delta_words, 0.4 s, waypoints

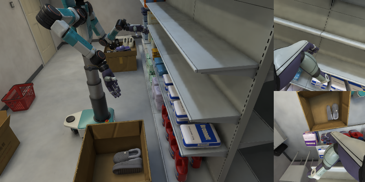R -154 556 852, 66 24 -71, -11 97 22, 93, tips 15 -20 116, 21 114 113, 4 115 117, -13 116 113, -28 111 91. L 26 442 1541, 58 52 -63, -80 20 -56, 93, tips 15 10 122, 21 -103 119, 4 -105 123, -13 -106 119, -28 -101 98. Camera 1559, -3 56 83, 100 6 0

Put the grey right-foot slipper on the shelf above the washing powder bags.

R left 29 down 100 away 44 tipaway 28 cw 4 tipright 6t500500500i500500501r500500499l500501499 L right 0 tipaway 0
